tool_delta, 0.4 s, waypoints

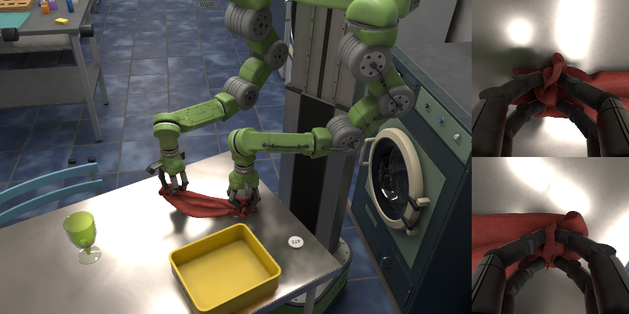R -213 992 1108, 0 100 0, -69 0 72, 4, tips 18 -10 147, 18 10 147, -18 11 148, -18 -13 147. L 23 995 1031, 0 100 0, -99 0 -14, 11, tips 18 13 147, 18 -14 147, -18 -14 147, -18 15 147. Base. Camera 1016, 0 61 79, 100 0 0

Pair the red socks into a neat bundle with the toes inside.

R500494500500500500496t500506500i500494499m500491499r500508500 L500508500500500500489t500491499i500509500m500508500r500492500 B500500500
